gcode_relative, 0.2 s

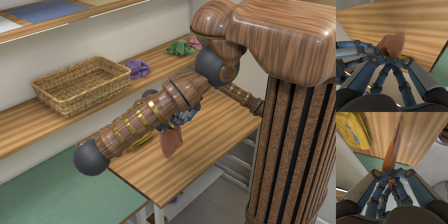R 505 -23 265, 26 49 -83, -78 62 12, 2, tips 0 -6 178, 10 4 178, -6 15 178, -22 -2 173. L 499 65 292, 27 -47 -84, -57 62 -53, 3, tips 0 9 179, 14 -2 179, 0 -14 178, -8 -3 180. Base. Camera -398 936 1196, 59 -59 -55, -72 -69 -3

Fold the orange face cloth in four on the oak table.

T1 G91 G1 X-0.2 Y-0.2 Z0.2 A0.0 B0.1 C0.0 S0.0
T2 G91 G1 X-0.2 Y-0.2 Z0.2 A0.0 B0.1 C0.0 S0.0
M100 (base) -33.4 0.6 0.0
